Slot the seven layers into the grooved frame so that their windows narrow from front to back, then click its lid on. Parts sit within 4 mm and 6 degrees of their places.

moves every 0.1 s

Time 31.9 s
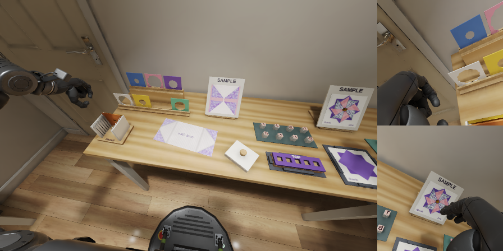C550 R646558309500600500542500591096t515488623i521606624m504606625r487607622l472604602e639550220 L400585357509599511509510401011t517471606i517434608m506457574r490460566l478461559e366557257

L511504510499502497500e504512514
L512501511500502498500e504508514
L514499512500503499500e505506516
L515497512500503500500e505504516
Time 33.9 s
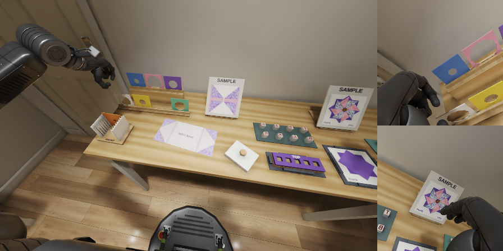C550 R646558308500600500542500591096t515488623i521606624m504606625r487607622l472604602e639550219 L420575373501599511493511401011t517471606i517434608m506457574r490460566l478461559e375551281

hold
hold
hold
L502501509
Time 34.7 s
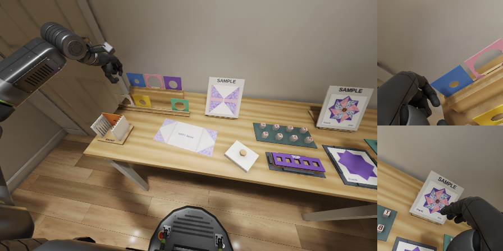C550 R646558309500600500542500591096t515488623i521606624m504606625r487607622l472604602e639550219 L425577387501599510492510401011t517471606i517434608m506457574r490460566l478461559e382552290

L514508550
L512509549
L510510545
L507510536e531499524
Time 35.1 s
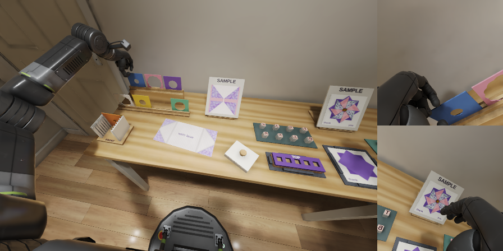C550 R646558308500600500542500591096t515488623i521606624m504606625r487607622l472604602e639550219 L429581406501600510492510401011t517471606i517434608m506457574r490460566l478461559e396553304

L504508525
L500503513
hold
hold
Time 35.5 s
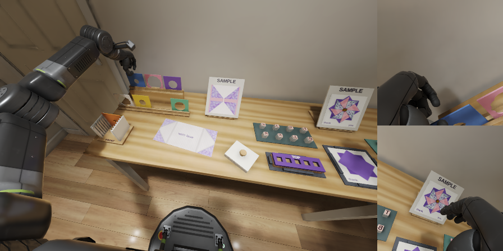C550 R646558308500600500542500591096t515488623i521606624m504606625r487607622l472604602e639550219 L430583411501599511492511401011t517471606i517434608m506457574r490460566l478461559e403552309

L499499499
hold
L499502499t500495500i501505500
L500506499
L499509498i500505500
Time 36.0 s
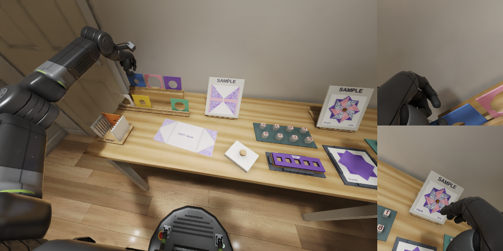C550 R646558308500600500542500591096t515488623i521606624m504606625r487607622l472604602e639550219 L430584411501599511493511401006t517468606i518438608m506457574r490460566l478461559e402553309

L499509498500501500500i500505500
L499506499t500499500i500505500
Lt500499500i501505500
Lt500497500i501505500
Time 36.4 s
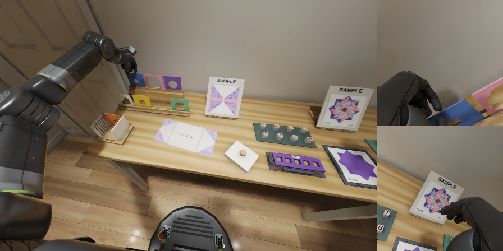C550 R646558308500600500542500591096t515488623i521606624m504606625r487607622l472604602e639550219 L430587411501599511492511401001t518466606i518443608m506457574r490460566l478461559e402554308

Lt500497500i501505500
Lt500497500i500505500
Lt500497500
Lt500497500
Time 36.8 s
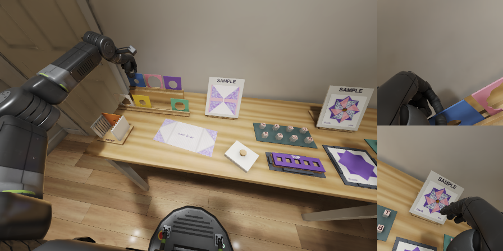C550 R646558308500600500542500591096t515488623i521606624m504606625r487607622l472604602e639550219 L430587411501599511492511401000t518463607i519448609m506457574r490460566l478461559e402554308

Lt500498498i501504497r500500499
L499493499t501494495i502508494m500500497r500500497l501500498
L499484499t501491493i502511492
L499475494i502509494m500500497r500500497l501500497
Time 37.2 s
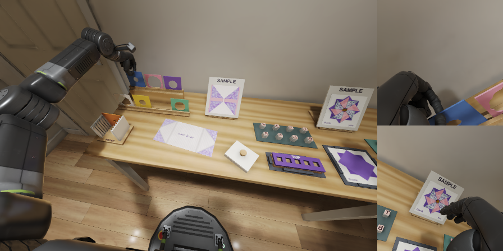C550 R646558308500600500542500591096t515488623i521606624m504606625r487607622l472604602e639550219 L430583411501599511492511401000t518463606i520450607m507457571r490460564l479461558e402553308

L498473485t501489495i502510494m500500497r500500497
L496478472m500500497r500500497l500500498
L494487458m500500497r500500497l500500498e466497473
L491495449i502510493m500500497r500500497l500500498e461501466
